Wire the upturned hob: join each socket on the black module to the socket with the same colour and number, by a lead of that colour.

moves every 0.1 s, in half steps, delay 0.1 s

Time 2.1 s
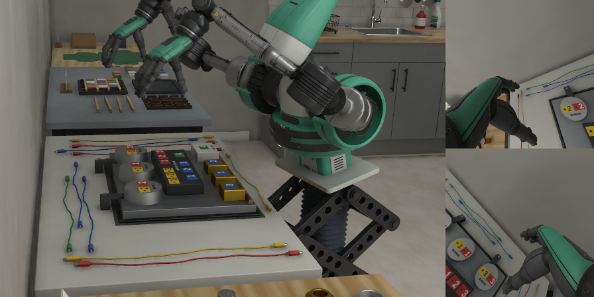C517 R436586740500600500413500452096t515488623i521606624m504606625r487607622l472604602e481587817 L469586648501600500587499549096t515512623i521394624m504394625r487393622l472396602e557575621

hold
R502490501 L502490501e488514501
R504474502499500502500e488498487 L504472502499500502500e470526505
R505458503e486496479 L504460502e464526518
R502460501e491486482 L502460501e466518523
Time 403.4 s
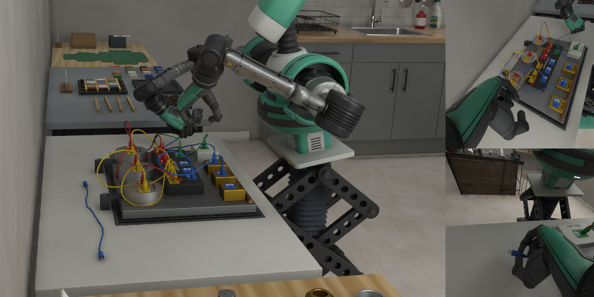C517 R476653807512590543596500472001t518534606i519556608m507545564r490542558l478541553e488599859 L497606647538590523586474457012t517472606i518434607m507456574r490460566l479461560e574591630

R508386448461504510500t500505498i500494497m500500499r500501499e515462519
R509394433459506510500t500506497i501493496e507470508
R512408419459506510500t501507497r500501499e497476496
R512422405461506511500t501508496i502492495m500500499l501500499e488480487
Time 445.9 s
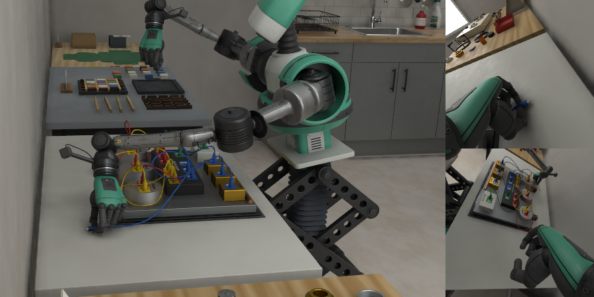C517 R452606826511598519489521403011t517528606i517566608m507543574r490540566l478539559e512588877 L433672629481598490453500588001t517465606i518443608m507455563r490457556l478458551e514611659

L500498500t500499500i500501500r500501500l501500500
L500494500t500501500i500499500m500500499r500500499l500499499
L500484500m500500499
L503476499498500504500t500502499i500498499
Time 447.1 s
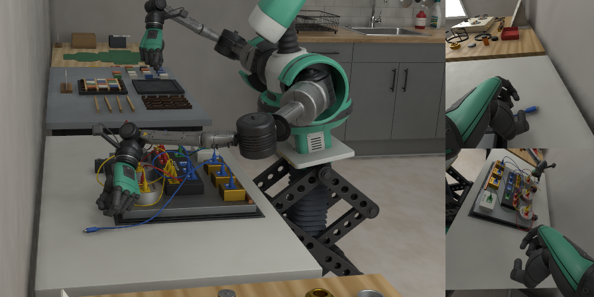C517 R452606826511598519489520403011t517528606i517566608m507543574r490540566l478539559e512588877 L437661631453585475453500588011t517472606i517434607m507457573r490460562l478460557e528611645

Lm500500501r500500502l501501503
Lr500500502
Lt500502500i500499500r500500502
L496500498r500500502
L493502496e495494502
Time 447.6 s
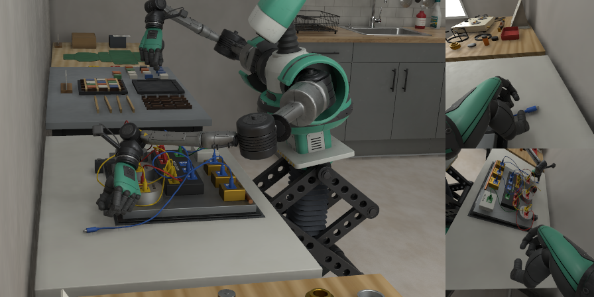C517 R452606826511598519489521403011t517528606i517566608m507543574r490540566l478539559e512588877 L436661631453585475453500588013t517473606i517434607m507457574r490460565l479461560e528611645

L493502496
L493502496
L494504495
L492504494
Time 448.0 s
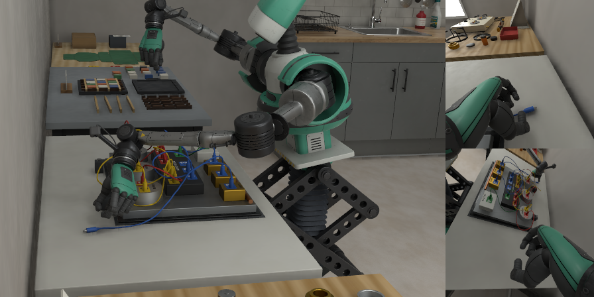C517 R452606826511598519489521403011t517528606i517566608m507543574r490540566l478539559e512589877 L435662630453585475453500588014t517474606i517433607m507457574r490460566l479461560e526610646

L491502495
L491502495500502500500
L494502495
L494504495
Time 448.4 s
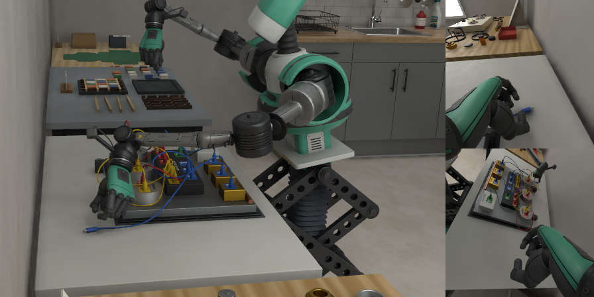C517 R451606826511598519489521403011t517528606i517566608m507543574r490540566l478539559e512589877 L433663629453585476454500589014t517474606i517433607m507457574r490460566l479461560e525610647

L494502495
L493502496
L495504497
L498508499
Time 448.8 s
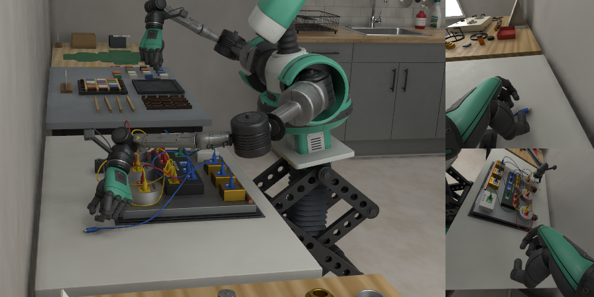C517 R452606826511598519489521403011t517528606i517566608m507543574r490540566l478539559e512589877 L431664628453585476454500589014t517474606i517433607m507457574r490460566l479461560e524611648

L500510500
L500510500
L500510500
L500510500
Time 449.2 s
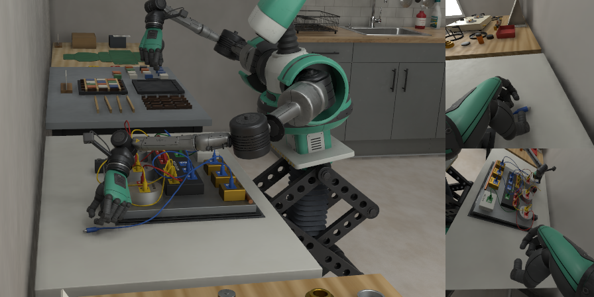C517 R452606826511598519489521403011t517528606i517566608m507543574r490540566l478539559e512589877 L431666628453585476454500589014t517474606i517433607m507457574r490460566l479461560e524612649

L500508500
L500508500
L502510501
L502510501
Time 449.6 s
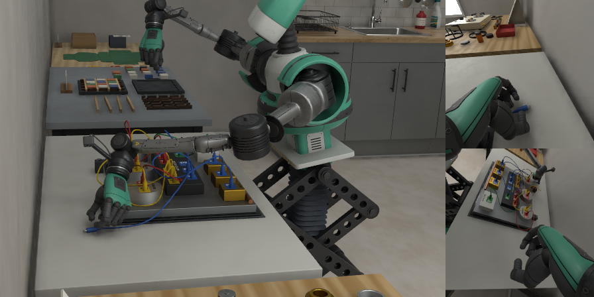C517 R452606826511598519489521403011t517528606i517566608m507543574r490540566l478539559e512589877 L431668628453585475454500589014t517474606i517433607m507457574r490460566l479461560e524612649

L500510500
L500510500
L500510500
L500510500
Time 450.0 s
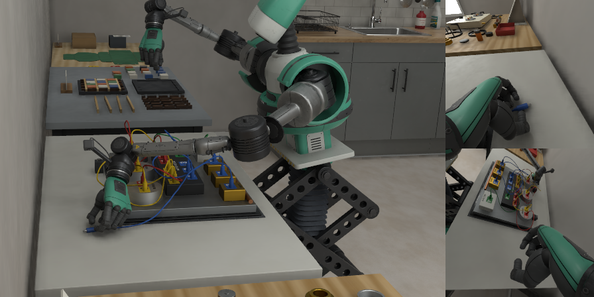C517 R452606826511598519489521403011t517528606i517566608m507543574r490540566l478539559e512589877 L431670628453585476454500589014t517474606i517433607m507457574r490460566l479461560e524613649

L500510500
L500510500
L500510500
L502510501
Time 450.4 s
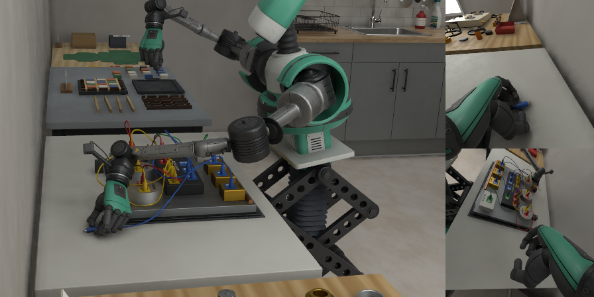C517 R452606826511598519489521403011t517528606i517566608m507543574r490540566l478539559e512589877 L431673628453585475454500589014t518473606i517433607m507457574r490460566l479461560e523614650

L500500500
hold
Lt499500501
hold
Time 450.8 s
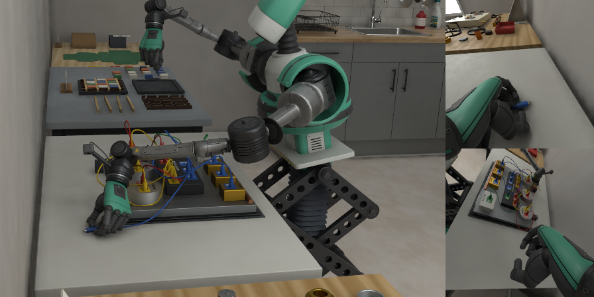C517 R452606826511598519489521403011t517528606i517566608m507543574r490540566l478539559e512589877 L431673628453585476454500589014t518473606i518433607m507457574r490460566l479461560e523614650

Li500499501
hold
L503500499
hold
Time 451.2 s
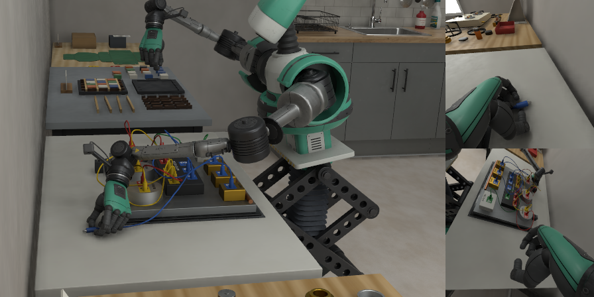C517 R452606827511598519489520403011t517528606i517566608m507543574r490540566l478539559e512589877 L431672628453585476454500589014t517473607i518433608m507457574r490460566l479461560e524614650

L500502500t500497500i500502500
L500502500t500495500i500505500
hold
Li501505500
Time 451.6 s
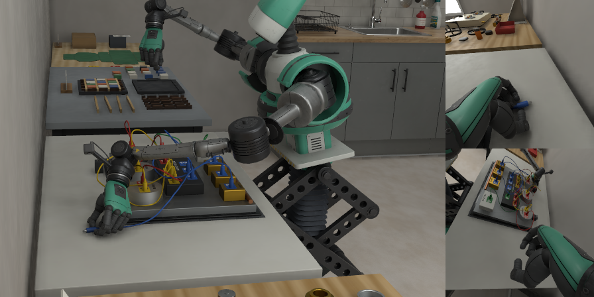C517 R452606827511598519489520403011t517528606i517566608m507543574r490540566l478539559e512589877 L432672628453585475454500589008t518470607i518436608m507457574r490460566l479461560e524614650

Lt500498500i501505500
Li501505500
Lt499498500i500505500
Lt499497500i500505500
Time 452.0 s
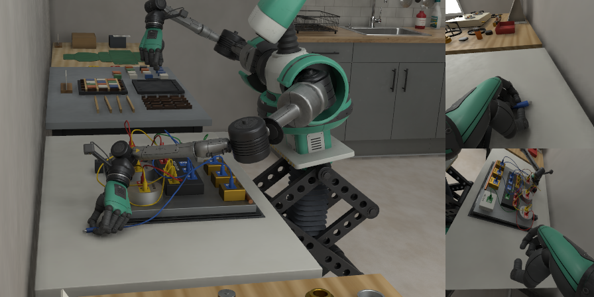C517 R452606827511598519489520403011t517528606i517566608m507543574r490540566l478539559e512589877 L432672628453585476454500589003t518468607i519442608m507457574r490460566l479461560e524614650

Lt499496500i500505500
Lt500500499i500501499
Lt500497497i501504497m500500498r500500498l500499498
Lt501493496i502507495m500500497r500500497l501500497
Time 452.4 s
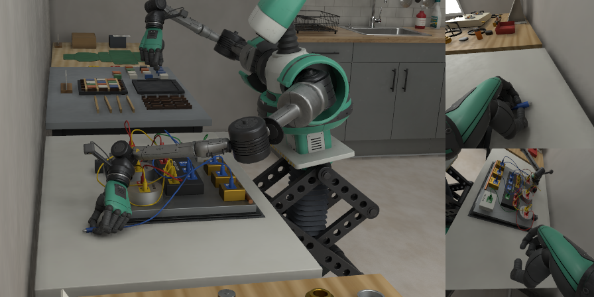C517 R452606827511598519489520403011t517528606i517566608m507543574r490540566l478539559e512589877 L432672628453585476454500589002t518467606i519444608m507457573r490460566l479461559e524614650

Lt501492496m500500497
Lt501494498i501506497m500500497r500500497l501500497
Lt500496498i500504498m500500497r500500497
Lm500500497l500500498
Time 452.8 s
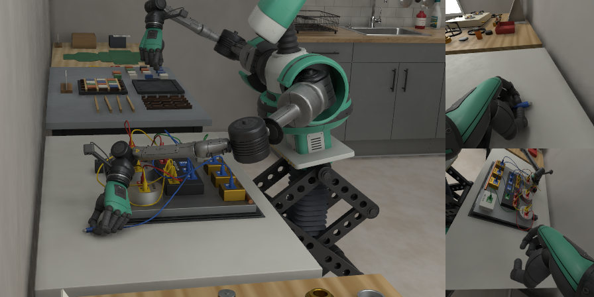C517 R452606827511598519489520403011t517528606i517566608m507543574r490540566l478539559e512589877 L432673628453585476454500589000t518466606i519444607m507456569r490460562l479461556e524615650

Lm500500497r500500497l500500498
L500498500t500499499i500502499m500500497l500500498
L500484500503502499500m500500497r500499497l500499498
L500464500503504499500m500499498
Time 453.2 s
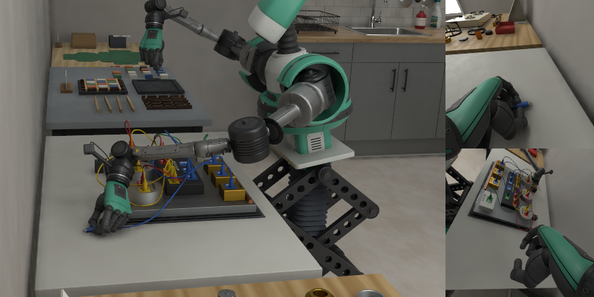C517 R451606826511598519489521403011t517528606i517566608m507543574r490540566l478539559e512589877 L432672628453585476455500589001t518465606i519443608m507456566r490460559l479460553e524614650

L502432501503514495500i501503498l500499499
L504404506505526487500t500498499i501505498r499499499l500499499
L506388510506542474500t500497499r499498499e525444468
L506386514506558465500e523440472
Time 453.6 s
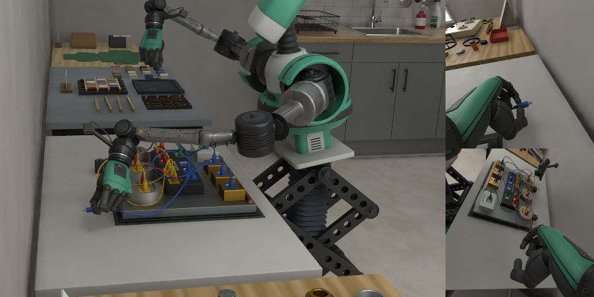C517 R452606826511598519489521403011t517528606i517566608m507543574r490540566l478539559e512589877 L432654630459590488472500596001t518466606i519444608m507456565r490458557l478459552e528606644

L509390522504566462500e520444479
L509394531500570460500e513452488
L510400541493570461500e502452496
L515406550489570461500
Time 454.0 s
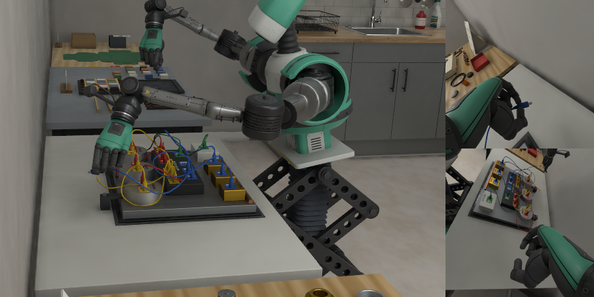C517 R452606826511598519489521403011t517528606i517566608m507543574r490540566l478539559e512588877 L435631637484599503521501598001t518466606i519444608m507456565r490457557l478459552e531595641

L518412561481570461500
L519420573478570464500
L521432582474570467500
L525442587471570469500
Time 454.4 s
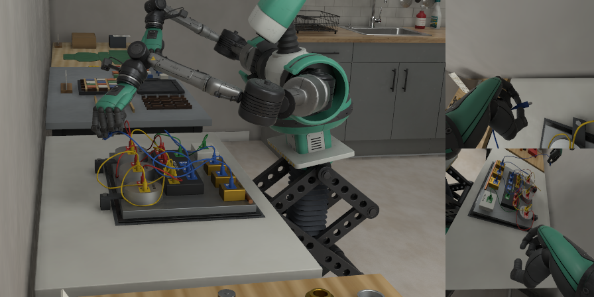C517 R452606826511598519489521403011t517528606i517566608m507543574r490540566l478539559e512588877 L440614651509599489567502574001t518466606i519444608m507456565r490457557l478459552e529587643

L529452593468568475500e490468511
L529462598465568480500e493470510
L529472602461568485500t501496498i501506497m500500499e493476510
L530478605461568489500t501495498r500500499l500499499e494482508
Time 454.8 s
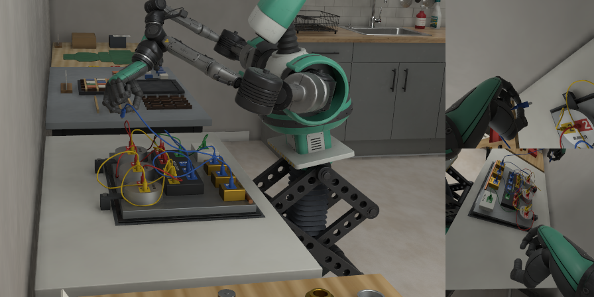C517 R451606826511598519489520403011t517528606i517566608m507543574r490540566l478539559e512588877 L445605670510590458595503531001t518466606i519444608m507455564r490457557l478459552e527581645

L533488607461568494500t501494497i501507496e494484508
L534494605460568500500t500493497i501507496m500499499e494488508
L532504604460566504500t501492496i502508495e494488508
L532512604464564509500
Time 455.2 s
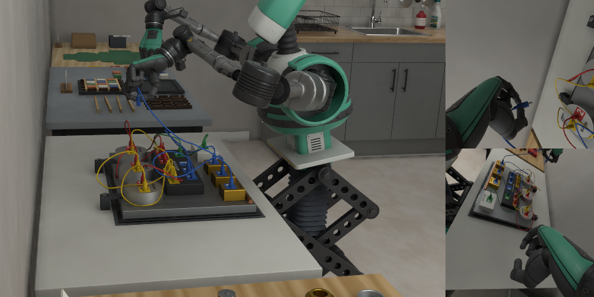C517 R452606826511598519489521403011t517528606i517566608m507543574r490540566l478539559e512589877 L451603692483573433598504480001t518466606i519444608m507455563r490457556l478458551e525578647

L531520594473548509500t501491496i502509495
L526530581486530506500
L515534555494514504500t500493497i500508496
L506530528t500496498i500505497r500499499
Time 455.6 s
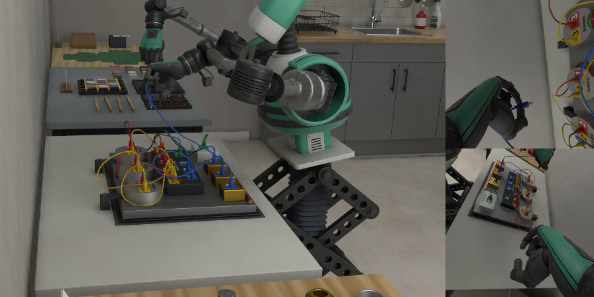C517 R452606827511598519489521403011t517528606i517566608m507543574r490540566l478539559e512589877 L456608709462562431589504455001t518466606i519445608m507455563r490457556l478458551e521579651

L503518508t500496499i500504498
L502508501501500498500r500500501
Lm500501501l501501501
hold
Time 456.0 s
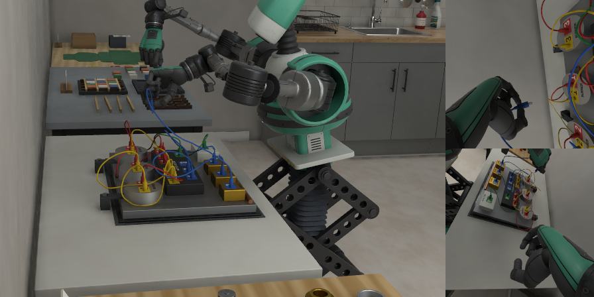C517 R452606826511598519489521403011t517528606i517566608m507543574r490540566l478539559e512589877 L456611710462562431589504454001t518466607i519444608m507455563r490457557l478458551e520580651

hold
B492500500
B477500500
B461501500
B453501500
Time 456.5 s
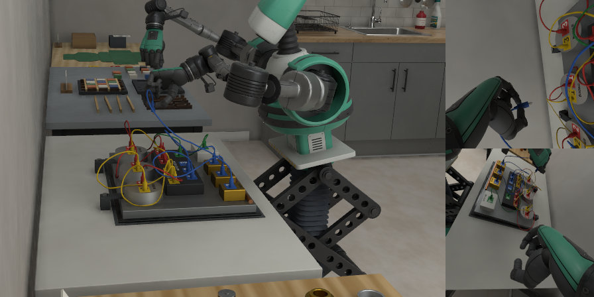C517 R455607827512597520489521403011t517528606i517566608m507543574r490540566l478539559e520589879 L460612711463562431589503455001t518466607i519444608m507456564r490457557l479459552e528580653

B453501500
B461501500
B476500500
L488506496
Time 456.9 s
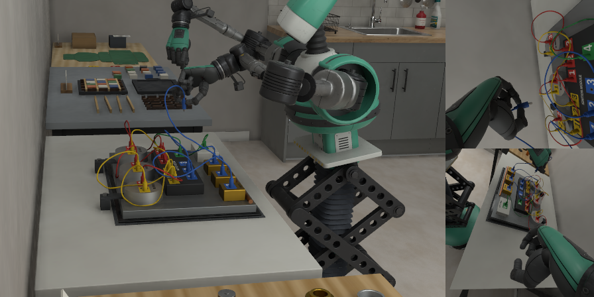C517 R477605832510598519489520403011t517528606i517566608m507543574r490540566l478539559e536589883 L481610716462562431589504454001t518466607i519444608m507456564r490457557l479459552e544580657

hold
hold
hold
hold
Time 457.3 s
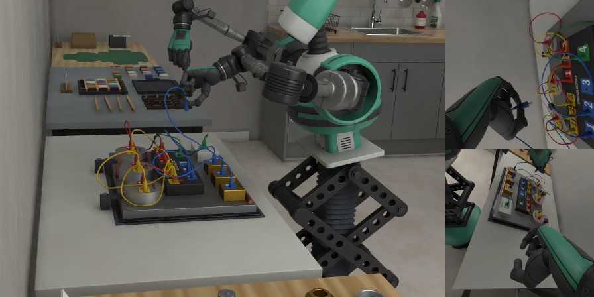C517 R475606832511597519489521403011t517528606i517566608m507543574r490540566l478539559e536589883 L479611716463562431589503455001t518466607i519444608m507456564r490457557l479459552e544580657

hold
hold
hold
hold
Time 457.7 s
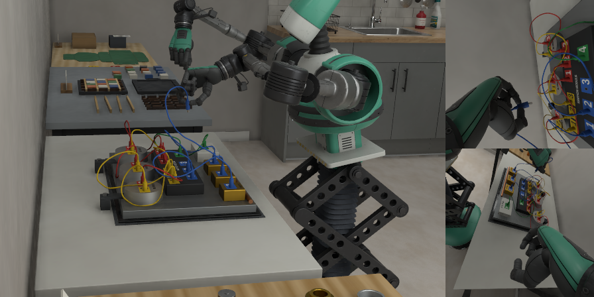C517 R476606832511598519489520403011t517528606i517566608m507543574r490540566l478539559e536589883 L480611716462562431589504455001t518466607i519444608m507456564r490457557l479459552e544580657

hold
hold
hold
hold
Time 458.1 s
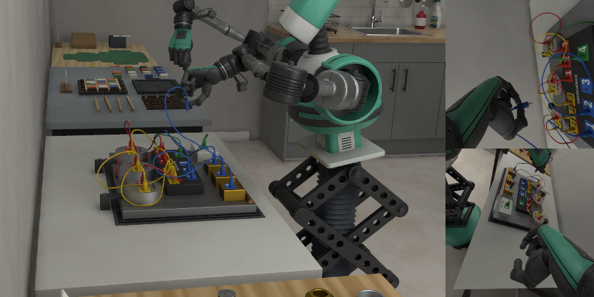C517 R476606832511598519489521403011t517528606i517566608m507543574r490540566l478539559e536589883 L480611716462562431589504455001t518466607i519444608m507456564r490457557l479459552e544580657

L504492511
L508492520
L511524523
L510566521
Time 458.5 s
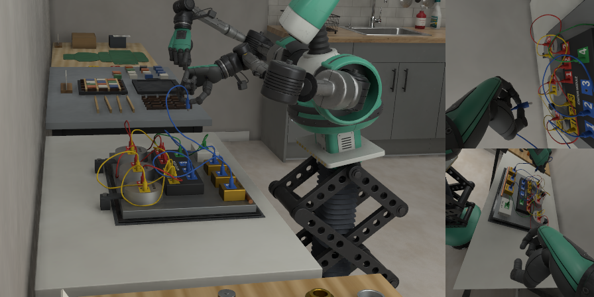C517 R476606832511598519489521403011t517528606i517566608m507543574r490540566l478539559e536589883 L481610719462562431589504455001t518466607i519444608m507456564r490457557l479459552e542580659

L502596505
L492604489e496542498
L490596479e504536493
L492578480499500502500t501495497e505530491
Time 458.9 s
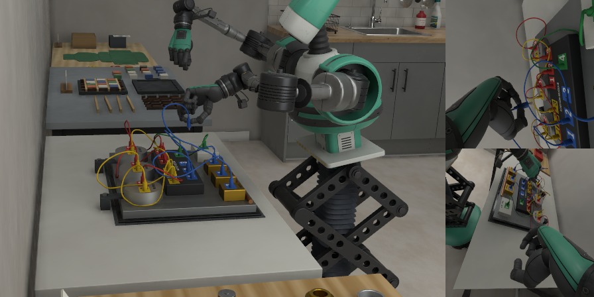C517 R476606832511598519489521403011t517528606i517566608m507543574r490540566l478539559e536589883 L481630719463562431589503455001t518466607i519444608m507456564r490457557l479459552e540588659

L496554487
L496532491500500500500t501496498
L497516496
hold
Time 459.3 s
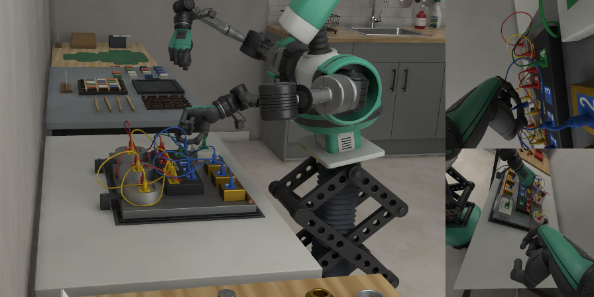C517 R476606832511598519489520403011t517528606i517566608m507543574r490540566l478539559e536589883 L480641716463561431589503455001t518466606i519444608m507456564r490457557l479459552e541592658

hold
hold
hold
hold
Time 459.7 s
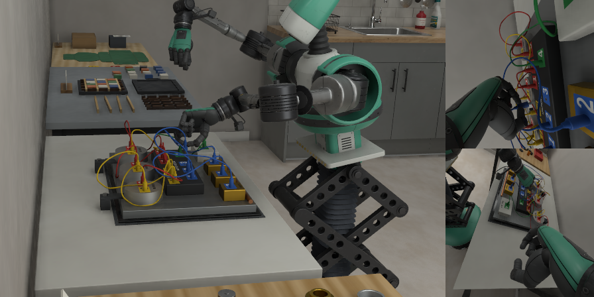C517 R476606832511598519489521403011t517528606i517566608m507543574r490540566l478539559e536589883 L480641716462562431589503455001t518466606i519444608m507456564r490457557l479459552e541592658

hold
L501498498
hold
L500498500
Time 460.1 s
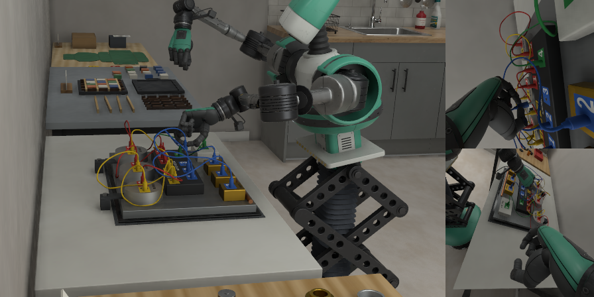C517 R476606832511598519489521403011t517528606i517566608m507543574r490540566l478539559e536589883 L480641716462562431589503455001t518466606i519444608m507456564r490457557l479459552e541592658

hold
hold
L500520500495500506500
L501540503491498513500
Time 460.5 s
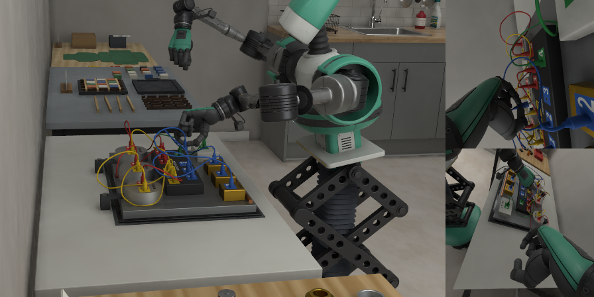C517 R476606832511598519489521403011t517528606i517566608m507543574r490540566l478539559e536589883 L480641716462561430589504455001t518466606i519444608m507456564r490457557l479459552e540593659

L501540503492498512500
L502528501494500508500
L501516498
L500508496
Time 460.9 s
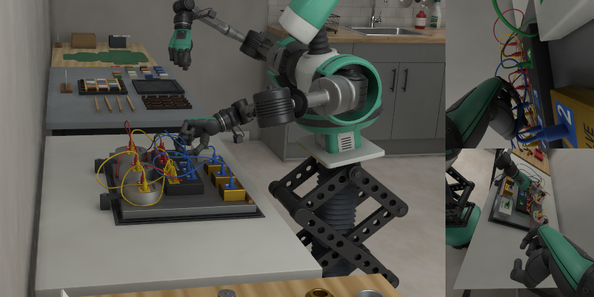C517 R476606832511598519489521403011t517528606i517566608m507543574r490540566l478539559e536589883 L480648716458554427589508455001t518466606i519444608m507456564r490457557l479459552e538597661

L501502489
L505500489
L512500499
L514500512
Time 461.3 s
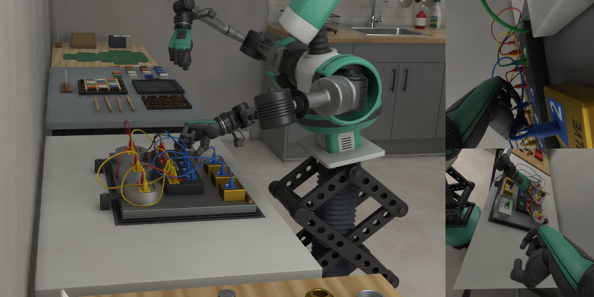C517 R476606832511598519489521403011t517528606i517566608m507543574r490540566l478539559e536589883 L480649715458554427589508455001t518466606i519444608m507456564r490457557l479459552e539597660

L505500521e485498517
L494498521
L483498512
L479498498
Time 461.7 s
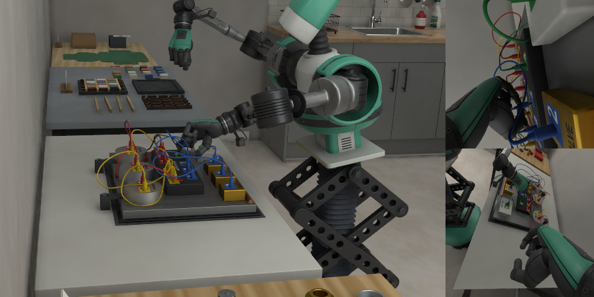C517 R476606832511598519489521403011t517528606i517566608m507543574r490540566l478539559e536589883 L481649719458554427589508455001t518466606i519444608m507456564r490457557l479459552e537597663

L485500486
L496500478
L509500482
L516498490
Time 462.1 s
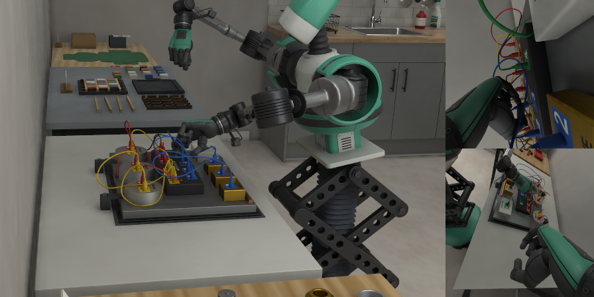C517 R476606832511598519489521403011t517528606i517566608m507543574r490540566l478539559e536589883 L478649715458554427589508455001t518466606i519444608m507456564r490457557l479459552e539597660

L512498504
L503498513
L499498511
hold
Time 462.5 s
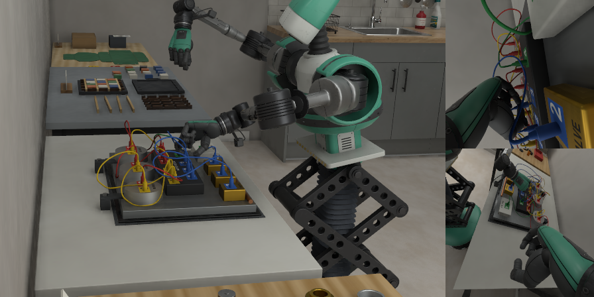C517 R476606832511598519489521403011t517528606i517566608m507543574r490540566l478539559e536589883 L480648716458554427589508455001t518466606i519444608m507456564r490457557l479459552e538597661

hold
hold
L498498499
L498500499498500499500
L499504497
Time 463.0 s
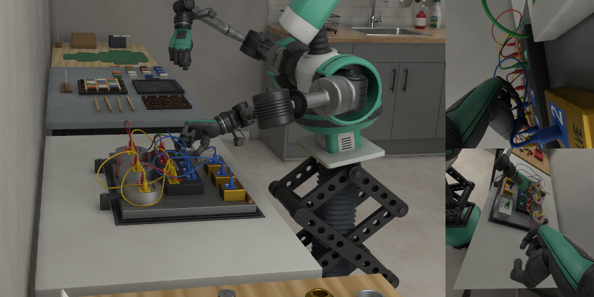C517 R476606832511598519489521403011t517528606i517566608m507543574r490540566l478539559e536589883 L480648716458554427589508455001t518466606i519444608m507456564r490457557l479459552e538597661

L501510498
L500510500
L500508500
Lt500495498i501505498e498496504
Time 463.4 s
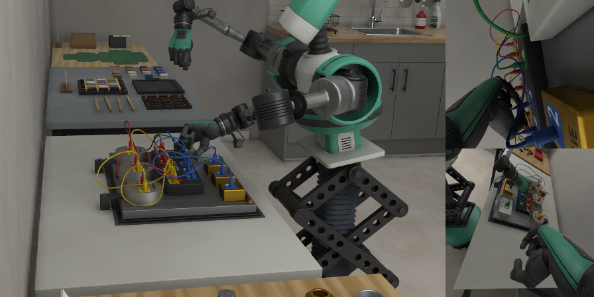C517 R476606832511598519489521403011t517528606i517566608m507543574r490540566l478539559e536589883 L480650716458554427589507455001t518466606i519444608m507456564r490457557l479459552e538598661

Li501506497
Lt501494497i501507496m500500499r500500499l500499499
Lt501493497
L500504500t502491496i502509495
